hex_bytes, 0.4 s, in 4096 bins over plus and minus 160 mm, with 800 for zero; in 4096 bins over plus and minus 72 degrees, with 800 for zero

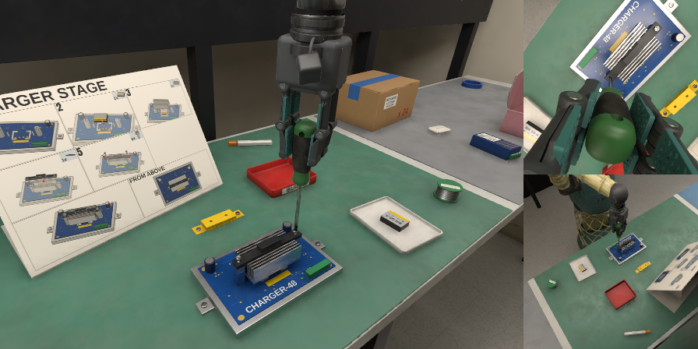R 67 203 434, 0 100 2, -88 -1 48, 31. Base. Camera 440, 1 51 86, 100 -3 0

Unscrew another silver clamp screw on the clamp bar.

7CE7CC7F27F17FC24BFFF800800800
